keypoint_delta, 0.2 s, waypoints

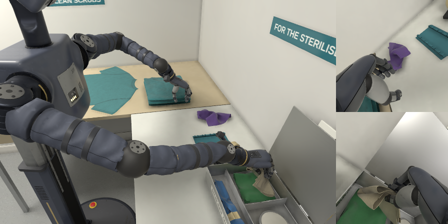R 343 647 569, 39 92 7, 91 -39 15, 1, tips 15 36 126, 22 52 126, 3 52 126, -13 47 122, -28 49 109. L 65 618 1039, 0 100 0, -99 0 -11, 41, tips 16 -19 124, 21 -75 125, 3 -75 125, -13 -76 121, -27 -78 109. Base. Camera 1611, -1 56 83, 100 1 0

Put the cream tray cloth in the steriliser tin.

R493508498502498500494502498t501515495i499491497m500496498r500501500 L500500500496500500504500500t500501500i500500500m500500500l500500500 B500500500
